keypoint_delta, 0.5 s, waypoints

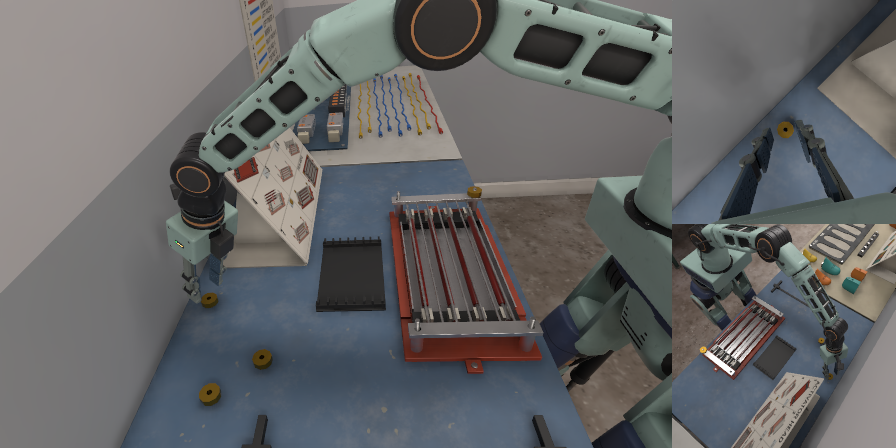R -282 505 556, -28 94 18, 55 0 83, 40. Base. Camera 564, -5 57 82, 100 8 0

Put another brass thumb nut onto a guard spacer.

R496532504499500499500501499 B500500500
